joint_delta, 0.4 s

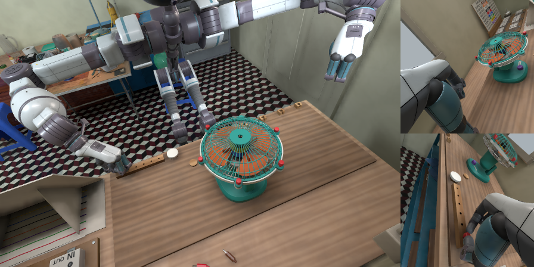R joints 116 89 -83 117 104 -49 -40, 629 -410 835, 17 -6 -98, 50 86 4, 0, tips 24 43 132, 27 70 135, 9 54 88. L joints 148 67 -97 98 112 -57 -16, 782 320 1062, 12 -12 -99, -70 70 -17, 44, tips 22 13 152, 30 -52 79, 7 -50 80. Torso joints 274. Base. Camera 1143 -180 1454, -67 14 -73, 35 93 -13

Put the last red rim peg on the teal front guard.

R510501520501509474509501t501508497i501494497m500500495 L500500500500500500500499t499500500i500500501m500500500 B500500500
